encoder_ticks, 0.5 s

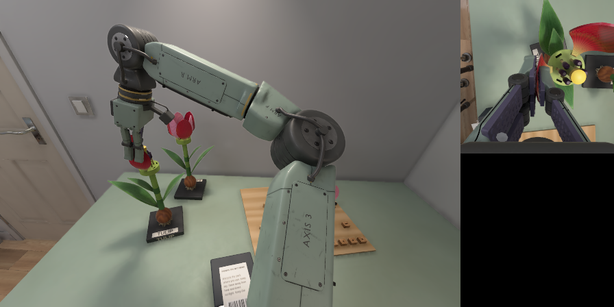R joints 13 119 -67 89 -54 95 166, 557 356 354, -8 27 -96, 98 22 -2, 2. Torso joints 619. Base. Head 14 31. Camera 243 22 591, 83 21 -52, 24 -97 0
2200,3405,1290,3062,1434,3131,3942,2,619,0,0,2048,2207,2406

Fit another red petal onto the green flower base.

2202,3403,1289,3066,1434,3129,3941,0,618,0,0,2048,2206,2406
